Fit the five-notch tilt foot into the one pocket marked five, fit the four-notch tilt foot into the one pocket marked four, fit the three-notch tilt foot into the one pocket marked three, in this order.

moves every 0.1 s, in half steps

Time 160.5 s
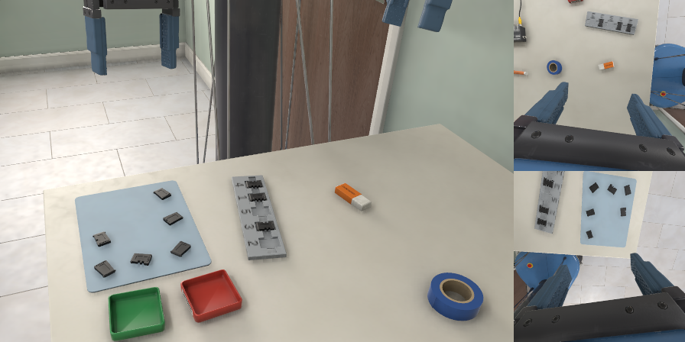C533 R462567414498599484421489440094e474530500 L557549419482595474481522596094e570523508

R500500500500500500460
R504506499502496498460
R512514498505488493460
R520524496506480489500
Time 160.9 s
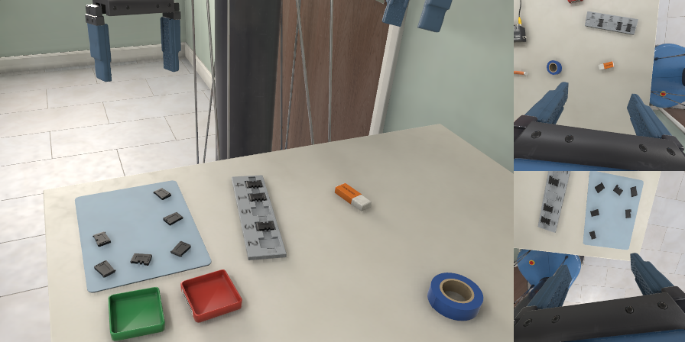C533 R464569414502599486424493435088e474530499 L557549419482595474481522596094e570523508

R525534495509472484500
R527536494508470482460
R529532494506470480460
R530530496506470478467
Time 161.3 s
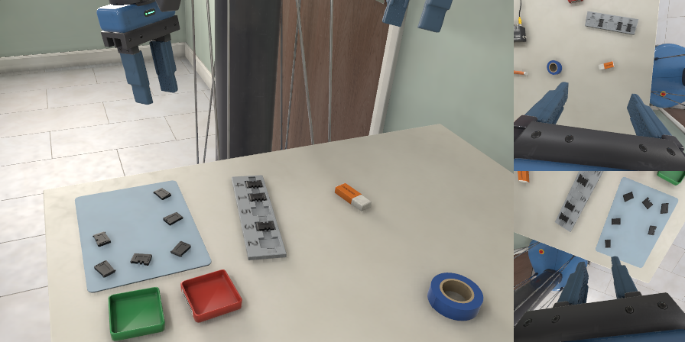C533 R471577413519598494441507419031e473530495 L557549419482595474481522596094e570523508

R530528496504470479500
R528524496501470477500
R528522496501472477500
R528520498501474477500
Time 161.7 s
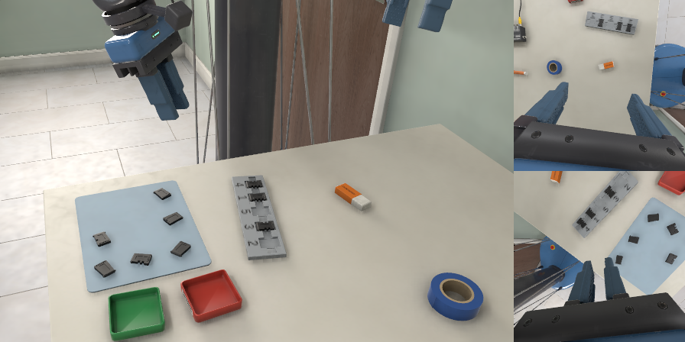C533 R477583412536593502463517409019e472530490 L557549419482595474481522596094e570523508

R528516498499474476500
R526514499497476474500
R526510497495478475500
R524508497495478475500
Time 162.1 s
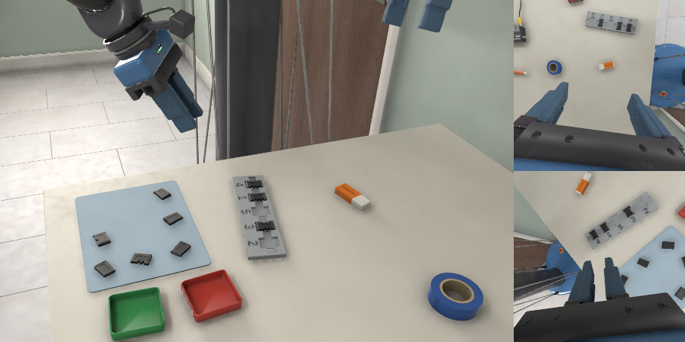C533 R483585411552585508484519403019e471529485 L557549419482595474481522596094e570523508

R524506497494478473500
R523504495492480473500
R522502495490482473500
R519498494490484473500
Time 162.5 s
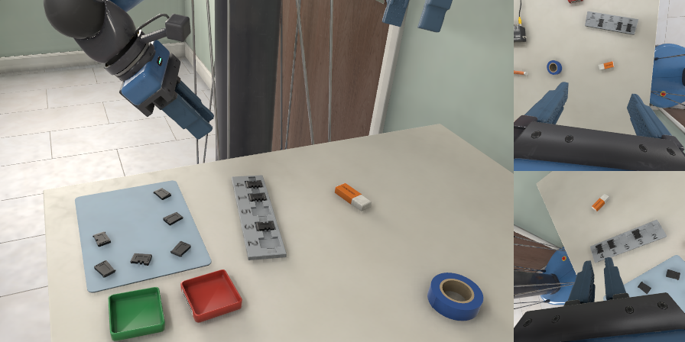C533 R488586410567573512502514401019e469528480 L557549419482595474481522596094e570523508

R519496494488486472500
R517494494486488474500
R515494495489490476500
R513494493490492480500
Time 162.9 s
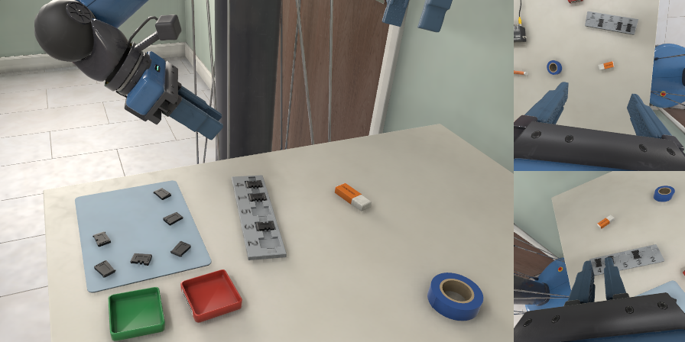C533 R492585409579560513513504401019e467527475 L557549419482595474481522596094e570523508

R507494496491494486500
R503496497496496491500
hold
hold
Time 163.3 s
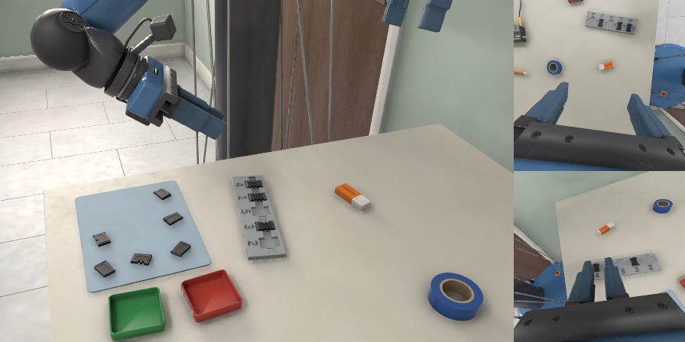C533 R492585408582556513516500401019e466527473 L557549419482595474481522596094e570523508

hold
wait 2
R500510502e501512504 L500510500e500510500
R500526500e501528504 L500526500e500526500
R500540500e500540502 L500540500e500540500
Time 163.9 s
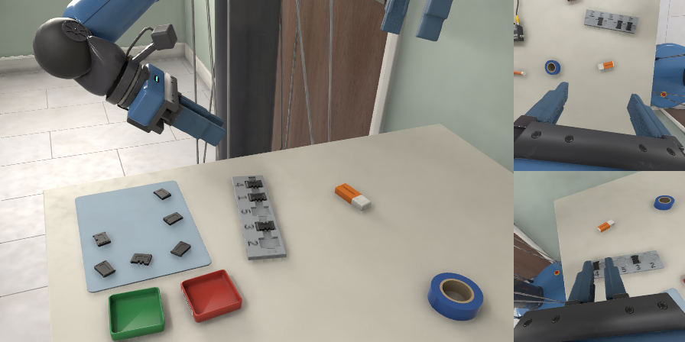C533 R492589408582556513516500401019e466529473 L557553419482595474481522596094e570526508

R500548500e500542500 L500548500e500544502
R500552500e500542498 L500552500e501544504
R500548500e500542500 L500548500e500542502
R500540500e500542502 L500540502e500542500
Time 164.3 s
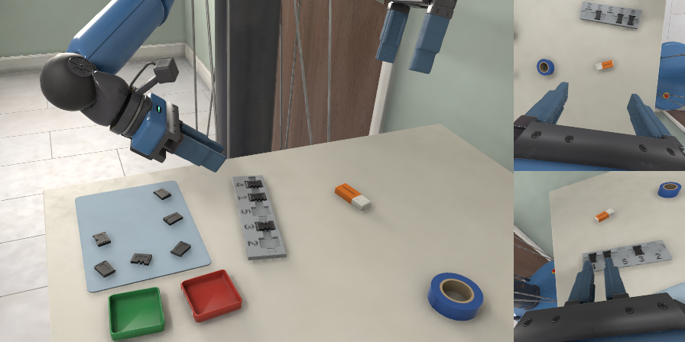C533 R492600408582556513516500401019e466539473 L557565419482595474481522596094e570536509

R500536500e501542504 L500536502e500540500
R500528500e502542508 L500528502e499538496
Re501526506 L500512500e499522496
R500502500
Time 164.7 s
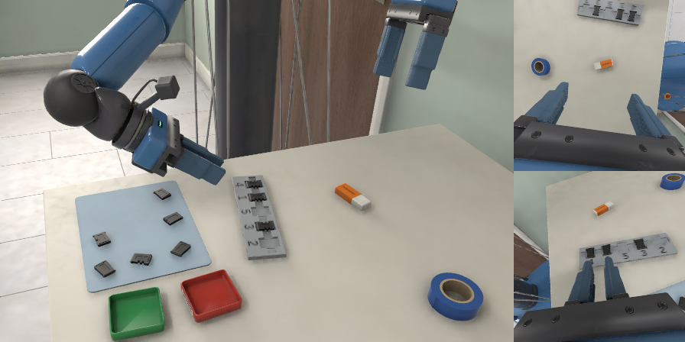C533 R492605408582556513516500401019e466547474 L557569419482595474481522596094e570544508

hold
hold
hold
R514500507
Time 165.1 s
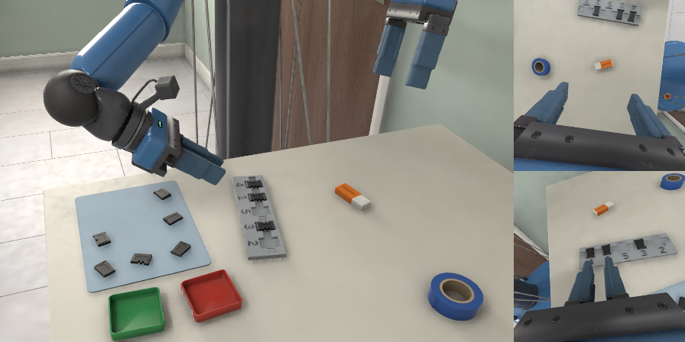C533 R493605408582556513516500401019e466547473 L557569419482595474481522596094e570543508

R530500514498500500500
R541502520
R546506525
R548510525500502502500
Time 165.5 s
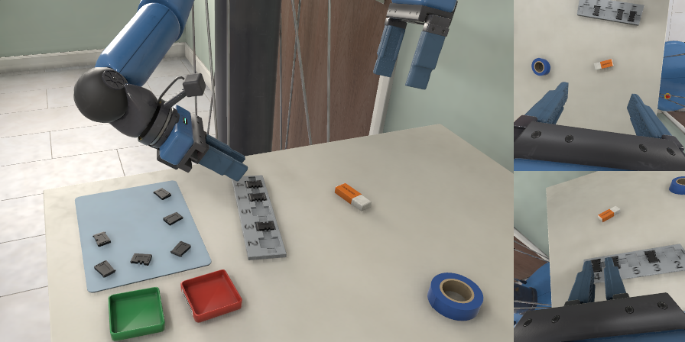C533 R502606413582556513516500401019e469548479 L557569419482595474481522596094e570543508

R543514521
R530518516
R516520509
R507520505
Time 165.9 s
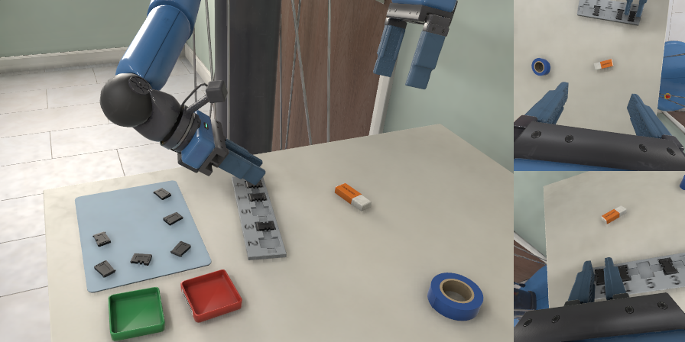C533 R508610416581557512515500401019e471549483 L557569419482595474481522596094e570543508

R502518502
R500512500
R500508498
hold
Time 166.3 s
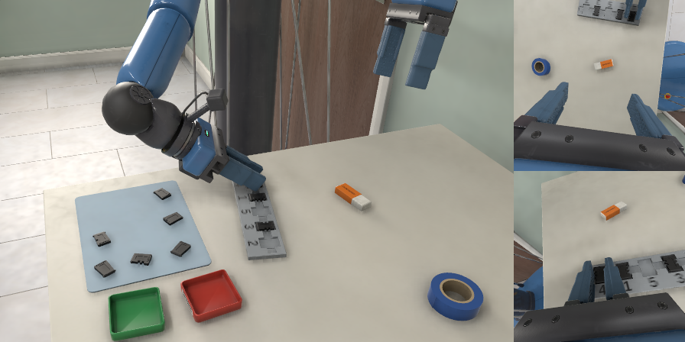C533 R508613416581557512515500401019e471549482 L557569419482595474481522596094e570543508

R500500500
R500498500498500500494
hold
hold
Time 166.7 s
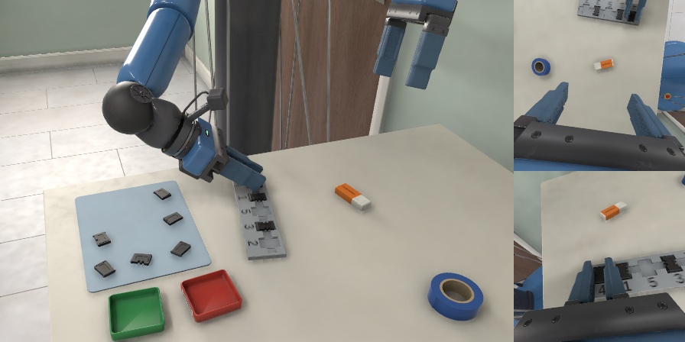C533 R508612416581557512515499401016e471549482 L557569419482595474481522596094e570543508

hold
hold
hold
R500490502
R500482500
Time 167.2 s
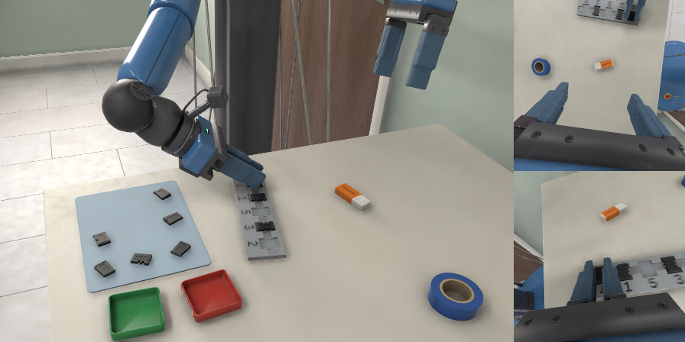C533 R508611416581557512515499401016e471549483 L557569419482595474481522596094e570543508

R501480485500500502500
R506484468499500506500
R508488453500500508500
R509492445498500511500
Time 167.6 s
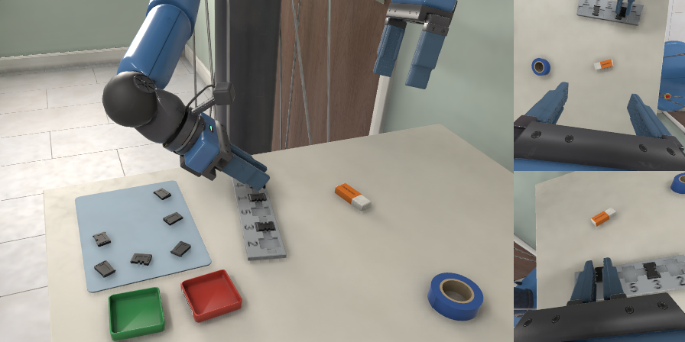C533 R509608408578561512515500401016e471548478 L557569419482595474481522596094e570543508

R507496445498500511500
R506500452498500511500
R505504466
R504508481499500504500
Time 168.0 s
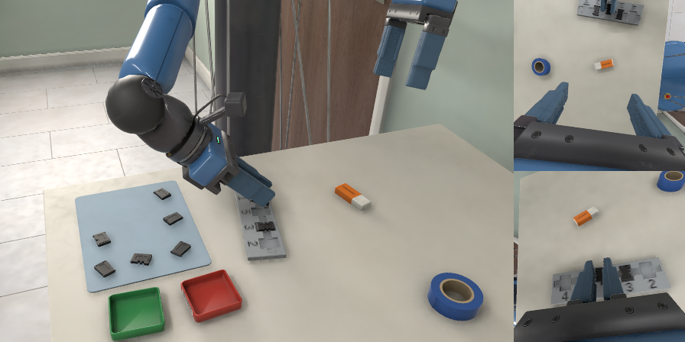C533 R511608399575566511515500401016e472546469 L557569419482595474481522596094e570543508

hold
R500500498
hold
hold
R502506500500496500500
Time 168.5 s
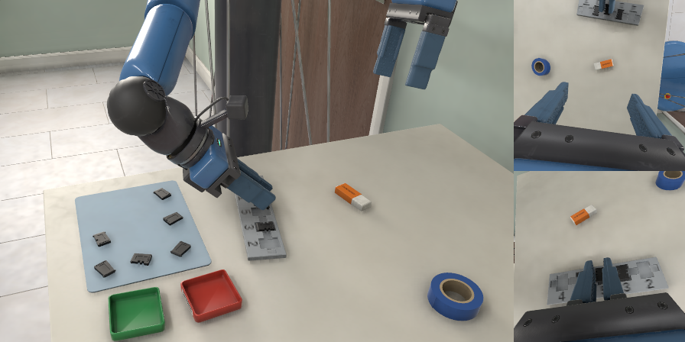C533 R511609398574566511515499401016e472545468 L557569419482595474481522596094e570543508

R502514500500494500500
R502514500
R500510500
R500506500501500496500
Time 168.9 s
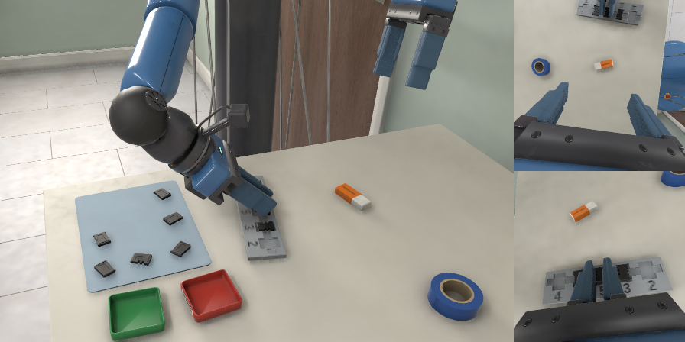C533 R511612398574566513518500402016e472544465 L557569419482595475481522596094e570543508

R500504500502500491500
R500504500503500487500
R500502500503500483500
R500502500501500487500
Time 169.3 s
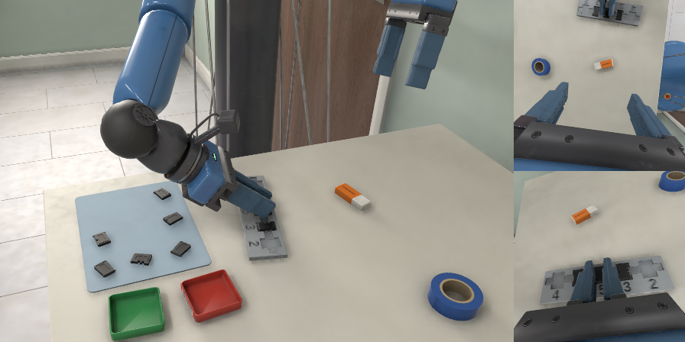C533 R511612398580558514518500402016e470543461 L557569419482595474481522596094e570543508

hold
hold
R500500500500500502504
hold
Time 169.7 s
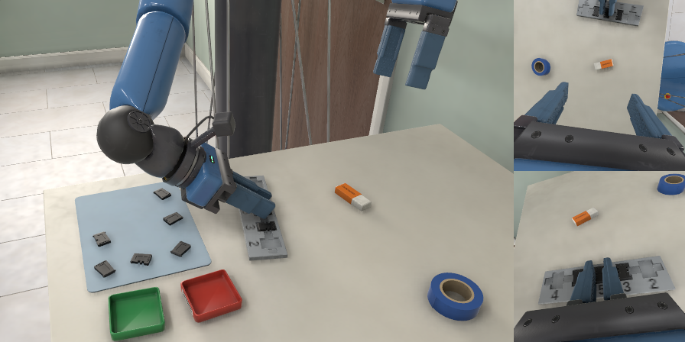C533 R511612398581557514518500402016e470542460 L557569419482595474481522596094e570543508

R500500500500500500500
hold
hold
hold
